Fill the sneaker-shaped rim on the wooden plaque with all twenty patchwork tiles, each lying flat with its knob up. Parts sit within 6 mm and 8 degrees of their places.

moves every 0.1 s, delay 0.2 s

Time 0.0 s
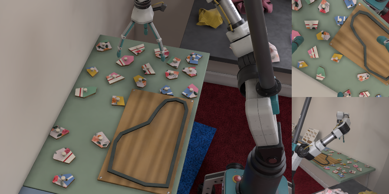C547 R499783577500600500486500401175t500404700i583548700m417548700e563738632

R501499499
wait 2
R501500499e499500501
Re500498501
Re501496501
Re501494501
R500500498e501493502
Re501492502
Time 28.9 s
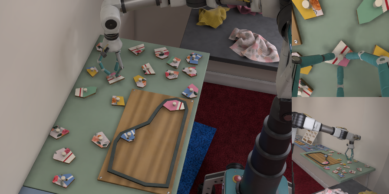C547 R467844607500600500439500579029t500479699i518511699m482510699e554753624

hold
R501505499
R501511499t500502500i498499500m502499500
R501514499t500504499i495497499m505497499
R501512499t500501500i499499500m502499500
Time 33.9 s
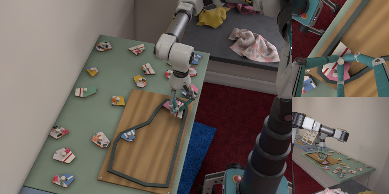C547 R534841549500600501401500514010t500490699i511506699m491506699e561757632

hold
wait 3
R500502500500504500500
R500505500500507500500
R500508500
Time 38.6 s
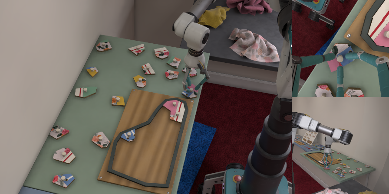C547 R551848586500600500402500519022t500482699i515508698m485508698e594752659

hold
R501500499
hold
Rt500505500i496498500m504498500
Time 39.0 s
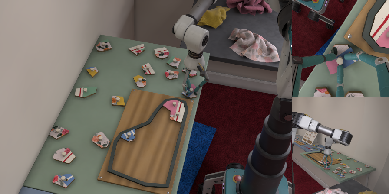C547 R551849586500600500402500520025t500481700i516509699m484509699e594752659

hold
Rt500505500i496498500m504498500
Rt500505500i496498500m504498500
Rt500505500i496498500m504498500
Rt500505500i496498500m504498500
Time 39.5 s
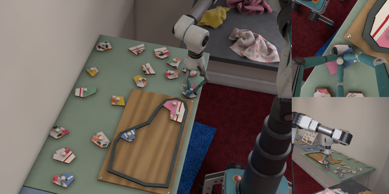C547 R551849586500600500402500519015t500486700i512507699m488507699e594752659

Rt500502499i497498499m503498499
Rt500505498i493496497m507495497
hold
Rm507496497
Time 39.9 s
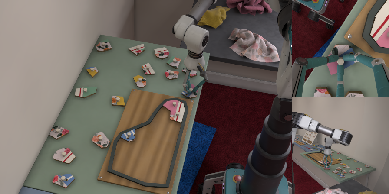C547 R551849586500600500402500519011t500489700i510506700m489506700e594752659

Rt500505498
hold
hold
R501488499
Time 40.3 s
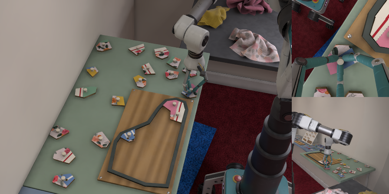C547 R551849586500600500402500520010t500489699i510506699m490506699e594752659

R500478498
R496469494
R491468488500499500500
R482471478500497500500
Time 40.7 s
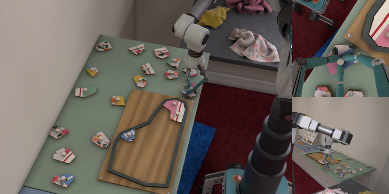C547 R551845586500600500402500519010t500489699i510506699m490506699e594750659

R473478468500496500500
R464485457500495500500
R458492450500494500500
R454496445500493500500
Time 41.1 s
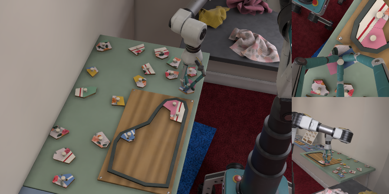C547 R543836576500600500401500516010t500489699i510506699m490506699e583750654

R454498445500493500500e449505454
R458499450500494500500
R464501457500494501500
R474506469
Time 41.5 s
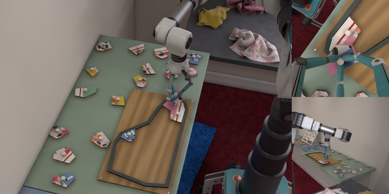C547 R527835559501600500400501508010t500489699i510506699m490506699e565753638

R483512479499497501500
R492517489
R497519495
R500514498500500501500
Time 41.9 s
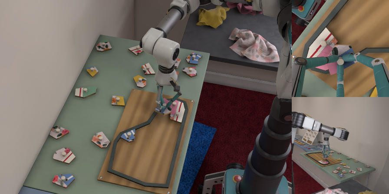C547 R520839550501600500400501504010t500490699i510506699m490506699e558755629

hold
hold
hold
hold
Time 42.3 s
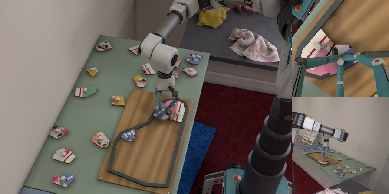C547 R519843550500600500400500504010t500490699i510506699m490506699e558757629

R502502499500498500500
R502505499500497500500
R502508500
R501509500
